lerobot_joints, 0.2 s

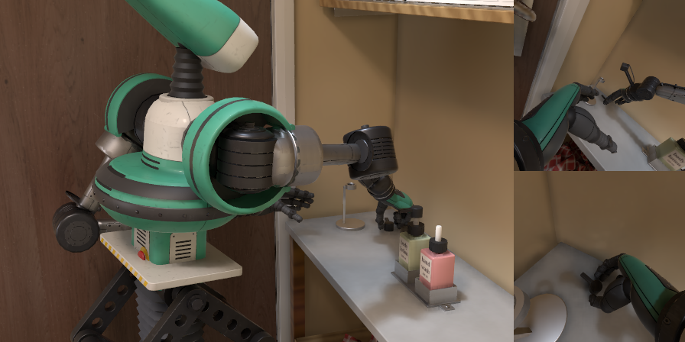R joints 90 0 -115 55 58 -42 100, 648 90 19, 8 34 -94, 97 -23 0, 35, tips 15 22 124, 24 72 126, 6 72 125, -10 40 64, -22 39 58. L joints -38 6 -6 139 5 -14 68, 394 127 107, 66 -69 -30, -75 -65 -14, 96, tips 15 12 123, 21 -106 124, 4 -106 125, -13 -107 122, -28 -104 102. Torso joints 268. Base. Camera -474 -1121 652, 49 83 -28, 86 -51 -3
{"right_j1.pos": 89.9, "right_j2.pos": -0.2, "right_j3.pos": -115.2, "right_j4.pos": 54.9, "right_j5.pos": 57.7, "right_j6.pos": -41.6, "right_j7.pos": 100.4, "right_grip.pos": 37, "right_thumb_x.pos": 14.9, "right_thumb_y.pos": 21.5, "right_thumb_z.pos": 124.2, "right_index_x.pos": 23.6, "right_index_y.pos": 72.0, "right_index_z.pos": 125.7, "right_middle_x.pos": 6.4, "right_middle_y.pos": 71.6, "right_middle_z.pos": 125.1, "right_ring_x.pos": -9.8, "right_ring_y.pos": 40.3, "right_ring_z.pos": 64.4, "right_little_x.pos": -21.5, "right_little_y.pos": 39.3, "right_little_z.pos": 57.8, "left_j1.pos": -37.6, "left_j2.pos": 5.6, "left_j3.pos": -6.2, "left_j4.pos": 138.9, "left_j5.pos": 4.5, "left_j6.pos": -14.1, "left_j7.pos": 68.1, "left_grip.pos": 100, "left_thumb_x.pos": 15.0, "left_thumb_y.pos": 12.0, "left_thumb_z.pos": 123.1, "left_index_x.pos": 21.1, "left_index_y.pos": -105.7, "left_index_z.pos": 124.2, "left_middle_x.pos": 4.0, "left_middle_y.pos": -106.2, "left_middle_z.pos": 125.3, "left_ring_x.pos": -12.5, "left_ring_y.pos": -106.9, "left_ring_z.pos": 121.5, "left_little_x.pos": -28.1, "left_little_y.pos": -104.4, "left_little_z.pos": 102.2, "t1.pos": 267.7, "forward.pos": 0.0, "left.pos": 0.0, "turn_left.pos": 0.0}

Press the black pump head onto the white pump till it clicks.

{"right_j1.pos": 89.2, "right_j2.pos": -2.0, "right_j3.pos": -114.2, "right_j4.pos": 54.1, "right_j5.pos": 54.9, "right_j6.pos": -47.2, "right_j7.pos": 107.6, "right_grip.pos": 37, "right_thumb_x.pos": 14.8, "right_thumb_y.pos": 21.1, "right_thumb_z.pos": 124.3, "right_index_x.pos": 23.5, "right_index_y.pos": 72.1, "right_index_z.pos": 125.7, "right_middle_x.pos": 6.3, "right_middle_y.pos": 71.0, "right_middle_z.pos": 125.1, "right_ring_x.pos": -9.8, "right_ring_y.pos": 40.4, "right_ring_z.pos": 66.0, "right_little_x.pos": -21.4, "right_little_y.pos": 39.4, "right_little_z.pos": 58.5, "left_j1.pos": -37.6, "left_j2.pos": 5.6, "left_j3.pos": -6.1, "left_j4.pos": 138.9, "left_j5.pos": 4.5, "left_j6.pos": -14.1, "left_j7.pos": 68.1, "left_grip.pos": 100, "left_thumb_x.pos": 15.0, "left_thumb_y.pos": 11.9, "left_thumb_z.pos": 123.1, "left_index_x.pos": 21.1, "left_index_y.pos": -105.6, "left_index_z.pos": 124.2, "left_middle_x.pos": 4.0, "left_middle_y.pos": -106.2, "left_middle_z.pos": 125.3, "left_ring_x.pos": -12.6, "left_ring_y.pos": -106.9, "left_ring_z.pos": 121.5, "left_little_x.pos": -28.1, "left_little_y.pos": -104.4, "left_little_z.pos": 102.2, "t1.pos": 267.6, "forward.pos": -0.1, "left.pos": 0.0, "turn_left.pos": 0.0}
